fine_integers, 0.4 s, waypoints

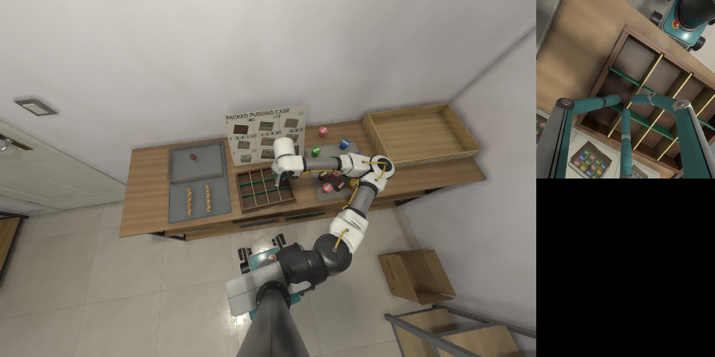R 438 -202 87, 0 1 -100, 9 100 1, 19, tips 0 -17 199, 14 9 199, -13 8 199. Base. Camera 99 -26 980, 37 -12 -92, -32 -95 0
43759,-20240,8729,1486,31364,86,1941,0,-1666,19883,1393,903,19911,-1263,818,19855,0,0,0

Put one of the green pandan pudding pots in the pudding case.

43628,-22690,9975,1485,31395,63,2043,0,-1723,19878,1426,858,19920,-1421,876,19911,3,-9,2
